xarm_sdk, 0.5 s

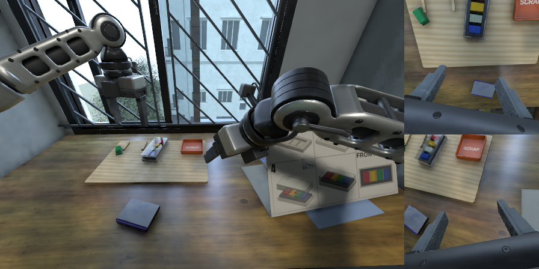R 418 47 160, 43 44 -79, 67 -74 -5, 80. L 444 324 205, 0 0 -100, 1 -100 0, 79. Base. Camera 127 24 378, 84 23 -50, 26 -96 0
right.set_servo_cartesian([417.7, 46.6, 159.6, -176.2, -37.7, 39.9])
right.set_gripper_position(618)
left.set_servo_cartesian([444.2, 323.8, 204.6, -180.0, 0.1, 0.3])
left.set_gripper_position(614)
base.move(0.0, 0.0, 0.0)

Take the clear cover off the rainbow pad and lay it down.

right.set_servo_cartesian([426.5, 125.3, 119.8, -177.5, -41.8, 45.4])
left.set_servo_cartesian([499.0, 330.5, 142.4, -180.0, 0.2, 3.7])
left.set_gripper_position(618)
base.move(0.2, 0.0, 0.0)
